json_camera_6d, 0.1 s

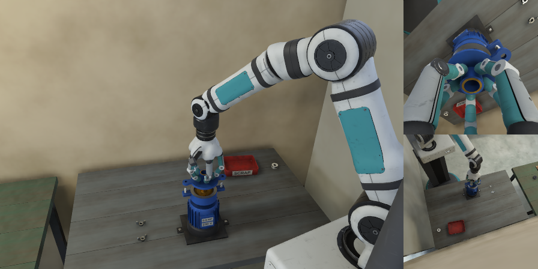R 10 133 1038, -1 85 52, -23 -51 83, 30, tips 0 -22 146, 22 -7 147, 14 19 147, -14 18 147, -20 -6 146. Base. Camera 890, 1 -86 -52
{"arm": {"position": [0.010, 0.133, 1.038], "rotation": [-0.974, 0.108, -0.202, -0.228, -0.508, 0.831], "gripper": 0.030, "thumb": [0.000, -0.022, 0.146], "index": [0.022, -0.007, 0.147], "middle": [0.014, 0.019, 0.147], "ring": [-0.014, 0.018, 0.147], "little": [-0.020, -0.006, 0.146]}, "base": [0.000, 0.000, 0.000]}

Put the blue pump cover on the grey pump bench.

{"arm": {"position": [0.032, 0.122, 1.037], "rotation": [-0.974, 0.108, -0.201, -0.228, -0.507, 0.832], "gripper": 0.015, "thumb": [0.000, -0.006, 0.137], "index": [-0.002, 0.001, 0.133], "middle": [-0.001, -0.001, 0.133], "ring": [0.002, -0.001, 0.133], "little": [0.000, 0.000, 0.133]}, "base": [0.000, 0.000, 0.000]}
